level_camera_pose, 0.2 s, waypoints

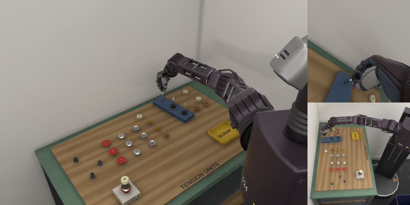R 27 729 1136, 0 100 0, -48 0 88, 14, tips 11 27 104, 21 53 105, 6 54 105, -8 36 47, -18 35 43. Base. Camera 837, -1 58 81, 100 2 0
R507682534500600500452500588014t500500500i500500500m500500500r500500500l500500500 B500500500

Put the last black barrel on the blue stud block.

R507684534500600500452500588001t501513496i499493498m500493498l501499501
